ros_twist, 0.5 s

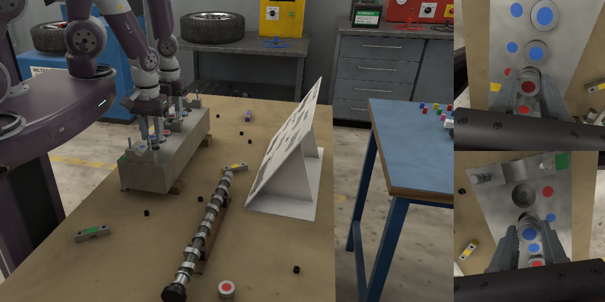R 256 130 161, 0 0 -100, -100 1 0, 33. L 254 293 159, 0 0 -100, 100 0 0, 33. Base. Camera 685 -711 627, -21 85 -49, 97 24 0

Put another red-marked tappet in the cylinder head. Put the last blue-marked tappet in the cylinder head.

right_twist: {linear: {x: 0.000, y: -0.005, z: -0.012}, angular: {x: 0.00, y: 0.00, z: 0.00}}
right_gripper: {position: 0.023}
left_twist: {linear: {x: 0.008, y: 0.000, z: -0.007}, angular: {x: -0.01, y: -0.01, z: 0.00}}
left_gripper: {position: 0.000}
cmd_vel: {linear: {x: 0.000, y: 0.000}, angular: {z: 0.000}}
